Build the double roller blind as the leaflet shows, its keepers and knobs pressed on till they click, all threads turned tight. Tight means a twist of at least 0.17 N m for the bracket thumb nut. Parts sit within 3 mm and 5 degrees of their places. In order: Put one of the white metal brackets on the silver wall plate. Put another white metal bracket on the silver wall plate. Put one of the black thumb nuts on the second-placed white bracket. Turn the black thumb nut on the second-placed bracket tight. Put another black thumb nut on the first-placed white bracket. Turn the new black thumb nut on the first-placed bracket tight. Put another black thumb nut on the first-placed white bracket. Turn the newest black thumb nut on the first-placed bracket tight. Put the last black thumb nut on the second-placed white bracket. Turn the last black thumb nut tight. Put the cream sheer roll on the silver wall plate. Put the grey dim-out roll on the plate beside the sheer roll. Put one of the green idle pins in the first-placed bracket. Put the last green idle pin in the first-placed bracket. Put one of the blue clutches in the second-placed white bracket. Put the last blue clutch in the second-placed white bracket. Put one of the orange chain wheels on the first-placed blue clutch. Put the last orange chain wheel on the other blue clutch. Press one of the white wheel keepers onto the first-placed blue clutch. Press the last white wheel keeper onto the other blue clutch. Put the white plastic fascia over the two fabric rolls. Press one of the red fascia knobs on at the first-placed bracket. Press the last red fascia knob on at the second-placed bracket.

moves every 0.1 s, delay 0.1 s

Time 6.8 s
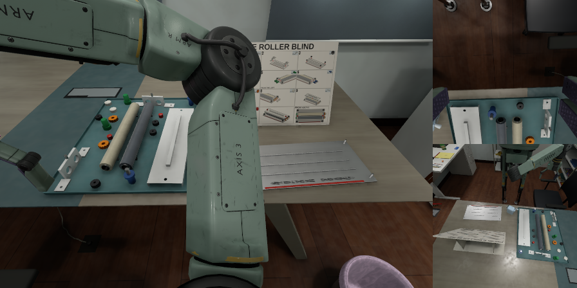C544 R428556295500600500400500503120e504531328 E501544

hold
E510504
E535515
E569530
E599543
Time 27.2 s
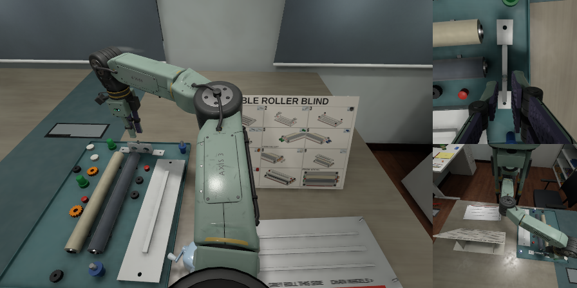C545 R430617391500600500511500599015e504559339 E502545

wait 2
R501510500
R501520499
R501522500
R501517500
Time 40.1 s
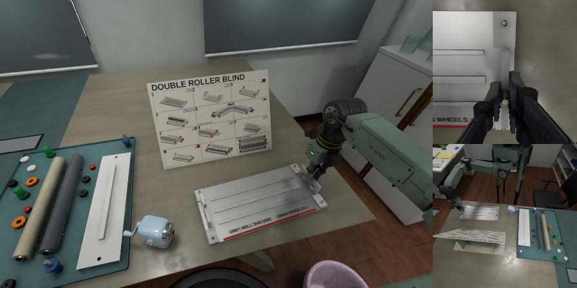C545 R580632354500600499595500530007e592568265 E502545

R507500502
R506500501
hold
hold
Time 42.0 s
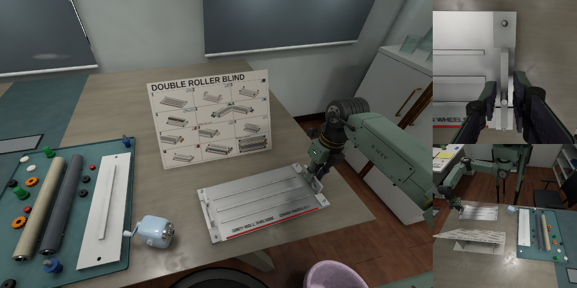C545 R581632354500600499595500530020e592568265 E502545

hold
hold
R501488500
R500476500500500500520
R494470500500498499500
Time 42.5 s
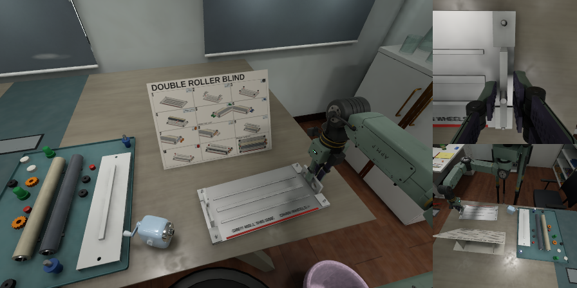C545 R581628354500600499595500530020e592566265 E502545

R483472501500497500500
R467477501500494500500
R452482501500491500500
R444484501500490500500
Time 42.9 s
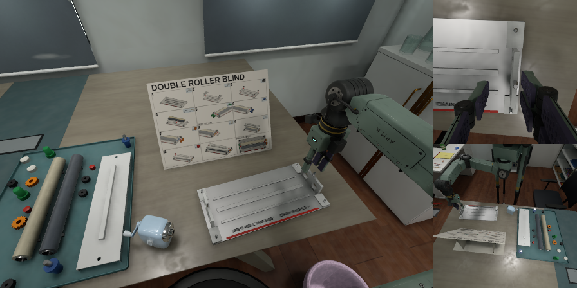C545 R571618354501600499593499537040e591560267 E502545

R443485501500490501500
R444487500500490501500
R443489500499490501500
R442491501499489500500
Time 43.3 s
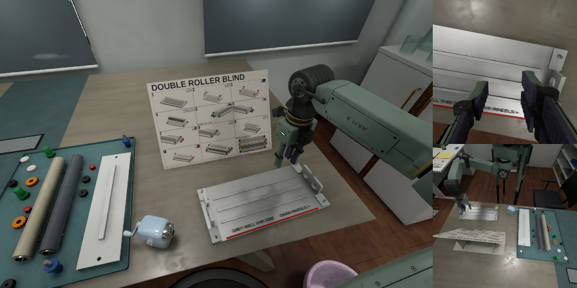C545 R547611355501600500587499550040e588556276 E502545

R443493501500489500500
R443494501500490501500
R443495500500490501500
R441496501500490501500
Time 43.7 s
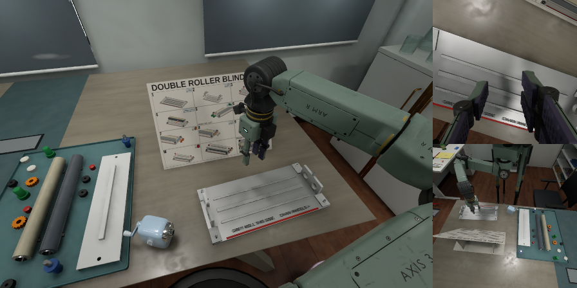C545 R523608355501600499578500563040e581552290 E502545

R441497501500490501500e477499538
R442498501500489501500
R442499501500489501500
R443500501500490501500
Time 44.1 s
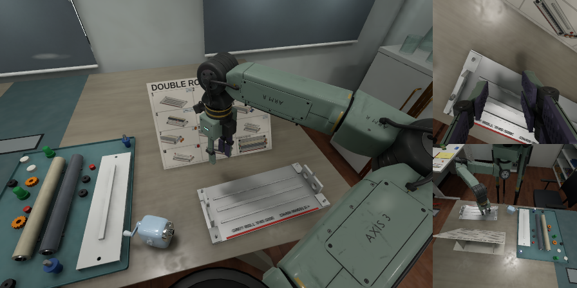C545 R498607355501600500567500574040e570551306 E502545

R442501500500490501500
R442502500500489500500
R443503501500489500500
R442503501501490501500
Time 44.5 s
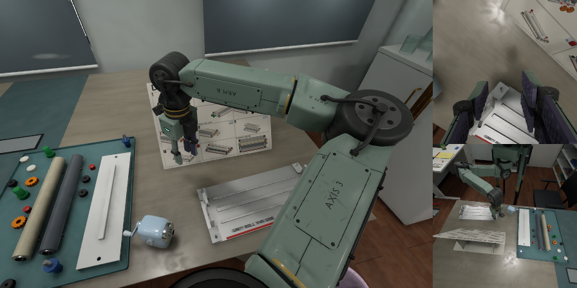C545 R474608355501600499555500584040e553550321 E502545

R442504501501490501500
R442505500500489501500
R443506500500489501500
R443508500501490501500
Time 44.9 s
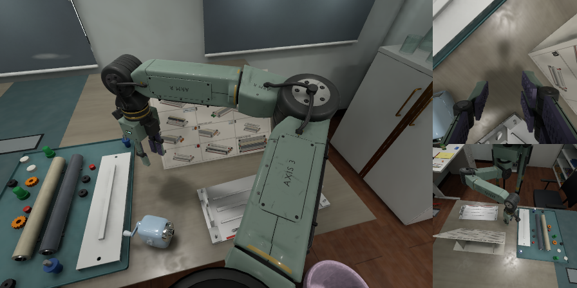C545 R449609356501600499541501591040e533551332 E502545

R443508501501490501500
R444510501501490500500
R444512501500490500500
R444515501500490501500
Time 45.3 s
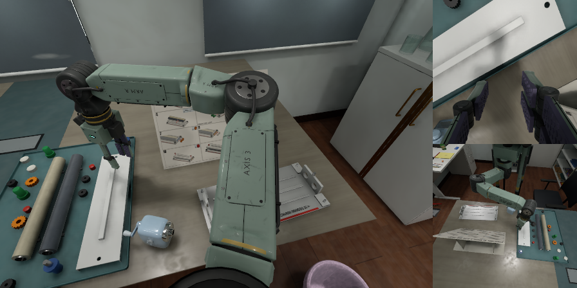C545 R425613356501600500527500596040e510554338 E502545

R445516501501490501500
R446517501501490501500
R450516501501491501500
R461513501501493501500
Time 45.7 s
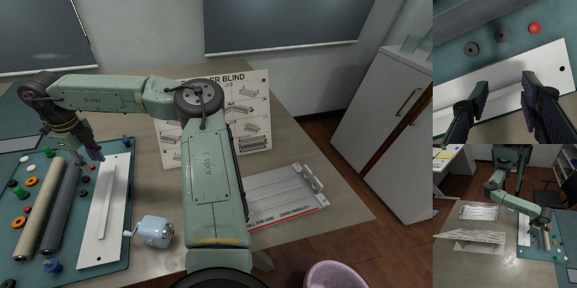C545 R401620356501600499513501599040e487559338 E502545

R475509501501495501500
R489504501
R497501501
hold
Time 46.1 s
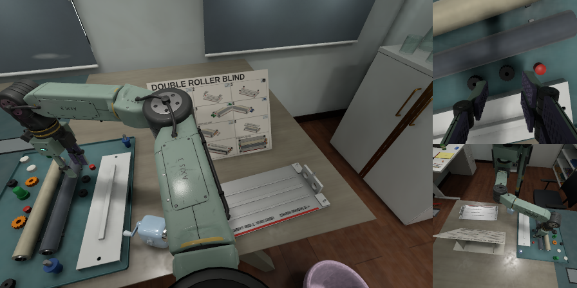C545 R392623356500600500507500600040e480561336 E502545

hold
R500514501
R500527502
R501530502
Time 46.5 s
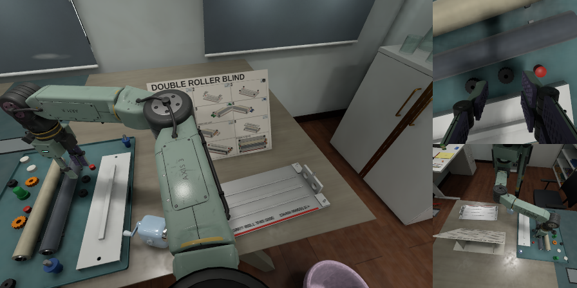C545 R392629357500600500507500600039e480564337 E502545

R500524501
R500519500
R500515500
R500509500
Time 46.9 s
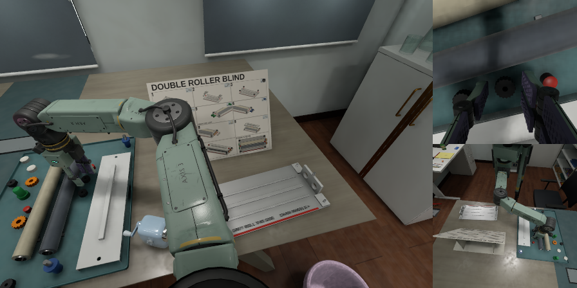C545 R392637357500600500507500600040e480568337 E502545

R501504500
hold
R500500500500500500460
hold
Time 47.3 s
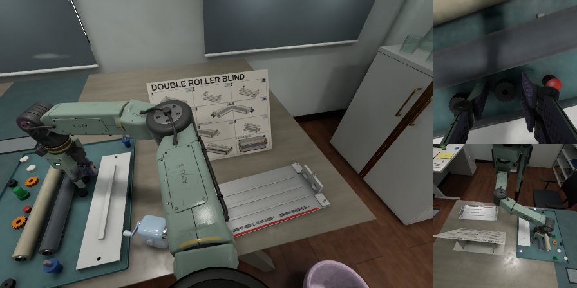C545 R392638357500600500507500600039e480568337 E502545

hold
hold
hold
hold
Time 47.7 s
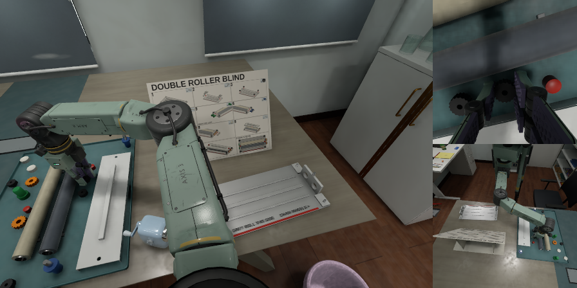C545 R392638357500600500507500600022e480568337 E502545

hold
hold
hold
hold
R501488501
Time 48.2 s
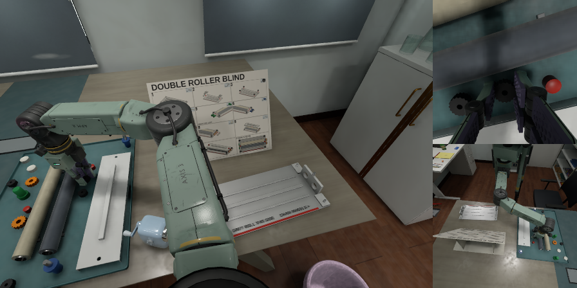C545 R392638357500600500507500600021e480568337 E502545

R504476501
R518472501500501500500
R533476502
R546478504499501500500
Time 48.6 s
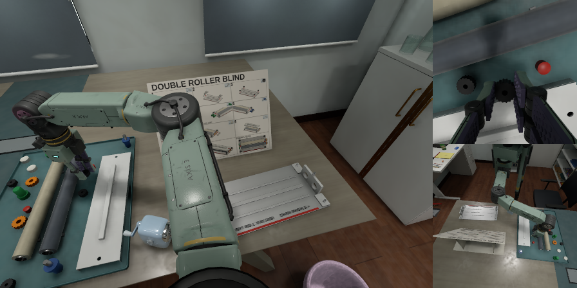C545 R400628357500600501507499600021e488562338 E502545

R552479505499502500500
R556481505e553492501
R556483505499502499500
R557486505499502499500
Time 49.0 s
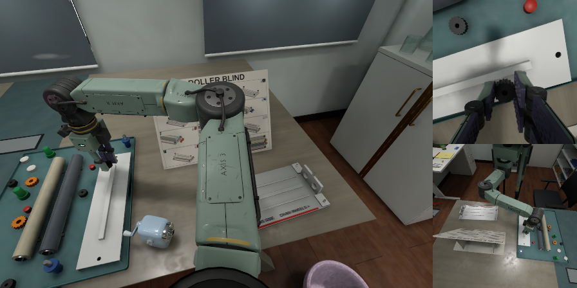C545 R422620359499600501510499599021e511558339 E502545

R558487505
R558489504499502499500
R558490505
R559492505500502499500
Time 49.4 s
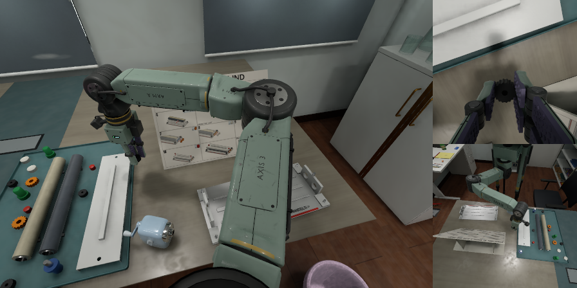C545 R446615361500600500513500599021e533555333 E502545

R558492505500502500500
R559493505499502500500
R559494505499502500500
R558496505499502499500
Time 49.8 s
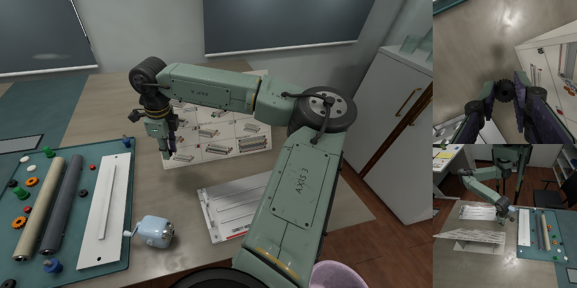C545 R471612363499600500515500599021e553554323 E502545

R557497505500502499500
R558498505
R559498505500502499500
R559499505
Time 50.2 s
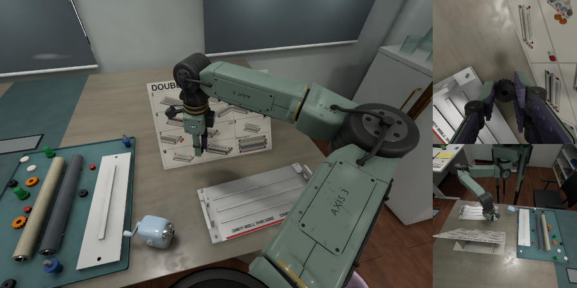C545 R496611365500600500518500598021e568555310 E502545

R559500505499502500500
R558502505500502500500
R558502505500502499500
R558503504500502499500
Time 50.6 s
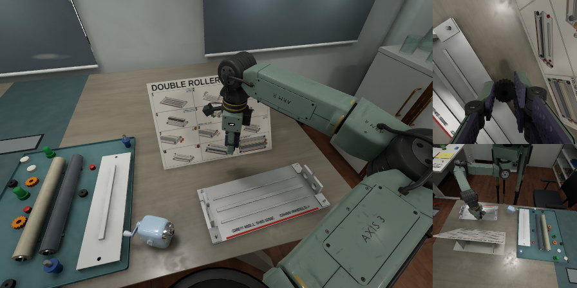C545 R521611367500600500521500598021e578557297 E502545

R557505504
R557507505500502499500
R557508505500502499500
R556510504500502500500e510511483
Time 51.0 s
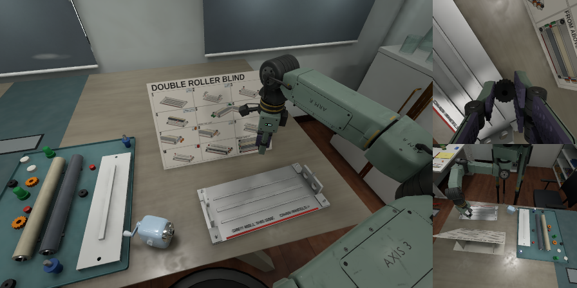C545 R545614369500600500523500597021e584560288 E502545

R556512504500502500500e509513484
R554514504500502499500
R550514505
R539510504501501499500
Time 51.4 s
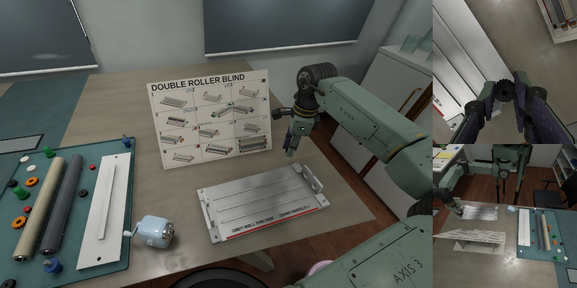C545 R568620371499600499526501597021e587565283 E502545

R526506502
R513503501
hold
hold
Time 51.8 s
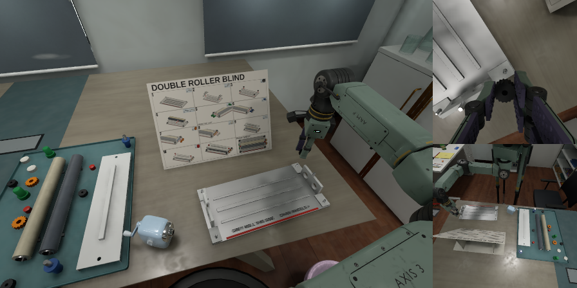C545 R576621372500600500526500597021e587566282 E502545

hold
hold
R499509500
R499518500
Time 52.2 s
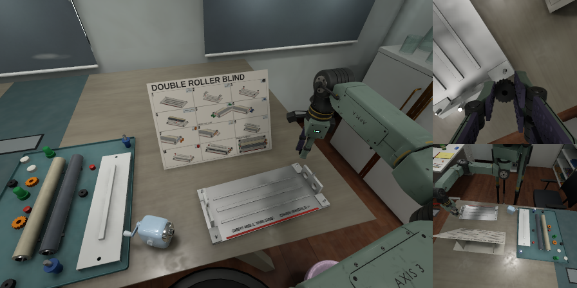C545 R575622372500600500526500597021e587566282 E502545

R499522500
R500520500
R500516500
R499513500
